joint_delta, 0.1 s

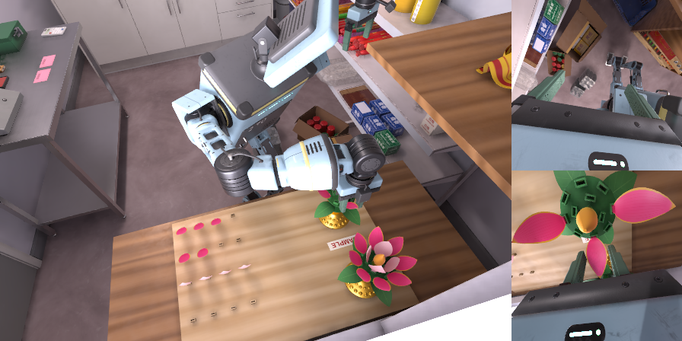R joints 135 19 -92 73 -81 97 -99, 595 -106 183, 10 -4 -99, 45 89 1, 41. L joints 64 129 11 124 148 -107 33, 213 362 341, 0 0 -100, 0 -100 0, 110. Torso joints 392. Base. Camera 737 -523 890, -49 34 -81, 65 76 -7

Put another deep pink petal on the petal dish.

R508499505496505510499500 L501500500500500500500500
